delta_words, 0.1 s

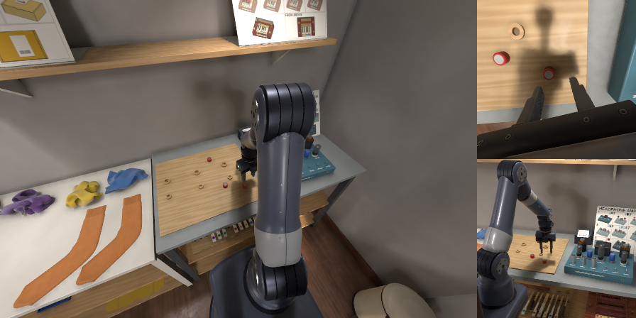R 48 622 490, 0 100 0, 84 0 55, 44. Base. Camera 1567, 0 72 70, 100 0 0

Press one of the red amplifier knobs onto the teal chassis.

R left 14 down 25 near 3 ccw 1 B500500500
